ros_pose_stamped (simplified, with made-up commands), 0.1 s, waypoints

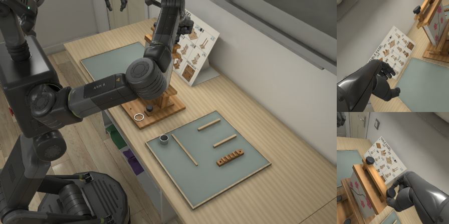R 556 -105 1232, -7 9 -99, 86 52 -2, 15, tips 15 27 124, 16 68 126, 6 45 69, -10 42 62, -22 40 55. L 497 344 1191, 0 0 -100, -87 50 0, 37, tips 15 -21 124, 21 -73 125, 4 -73 125, -12 -73 122, -27 -75 109. Base. Camera -40 -1010 1887, 37 61 -70, 85 -53 0
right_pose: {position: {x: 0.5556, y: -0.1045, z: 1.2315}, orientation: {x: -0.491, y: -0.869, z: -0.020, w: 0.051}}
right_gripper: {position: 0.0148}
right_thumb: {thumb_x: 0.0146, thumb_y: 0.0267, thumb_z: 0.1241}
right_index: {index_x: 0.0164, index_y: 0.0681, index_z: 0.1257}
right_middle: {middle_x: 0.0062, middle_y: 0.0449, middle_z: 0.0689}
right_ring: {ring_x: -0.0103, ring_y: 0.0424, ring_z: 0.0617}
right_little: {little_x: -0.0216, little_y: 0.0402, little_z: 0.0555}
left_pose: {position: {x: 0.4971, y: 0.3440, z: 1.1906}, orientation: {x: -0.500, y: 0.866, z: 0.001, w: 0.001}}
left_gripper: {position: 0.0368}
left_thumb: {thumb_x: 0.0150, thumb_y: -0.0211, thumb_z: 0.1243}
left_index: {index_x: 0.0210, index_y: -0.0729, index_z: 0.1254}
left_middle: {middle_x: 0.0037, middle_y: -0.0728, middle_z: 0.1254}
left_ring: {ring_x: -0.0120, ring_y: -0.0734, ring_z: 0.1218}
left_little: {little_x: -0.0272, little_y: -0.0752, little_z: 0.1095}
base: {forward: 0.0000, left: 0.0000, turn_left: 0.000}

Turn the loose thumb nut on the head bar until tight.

right_pose: {position: {x: 0.5558, y: -0.1051, z: 1.2322}, orientation: {x: -0.489, y: -0.871, z: -0.020, w: 0.050}}
right_gripper: {position: 0.0201}
right_thumb: {thumb_x: 0.0175, thumb_y: 0.0226, thumb_z: 0.1242}
right_index: {index_x: 0.0139, index_y: 0.0718, index_z: 0.1254}
right_middle: {middle_x: 0.0062, middle_y: 0.0449, middle_z: 0.0681}
right_ring: {ring_x: -0.0104, ring_y: 0.0423, ring_z: 0.0614}
right_little: {little_x: -0.0218, little_y: 0.0404, little_z: 0.0540}
left_pose: {position: {x: 0.4970, y: 0.3440, z: 1.1906}, orientation: {x: -0.501, y: 0.865, z: 0.000, w: 0.000}}
left_gripper: {position: 0.0371}
left_thumb: {thumb_x: 0.0149, thumb_y: -0.0212, thumb_z: 0.1243}
left_index: {index_x: 0.0210, index_y: -0.0723, index_z: 0.1254}
left_ring: {ring_x: -0.0119, ring_y: -0.0738, ring_z: 0.1219}
left_little: {little_x: -0.0276, little_y: -0.0750, little_z: 0.1094}
base: {forward: -0.0002, left: 0.0001, turn_left: 0.000}
